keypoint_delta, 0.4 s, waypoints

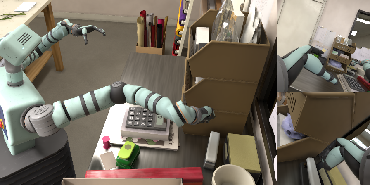R 265 804 813, 32 93 19, 80 -37 46, 0, tips 18 37 67, 15 40 105, 5 36 63. L -222 695 1299, 50 25 -83, -85 32 -42, 81, tips 13 10 103, 18 -89 104, 3 -89 105. Camera 951, 0 63 78, 100 0 0

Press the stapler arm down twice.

R548537517508498499508498497t500500500i500500500m500500501 L501501501
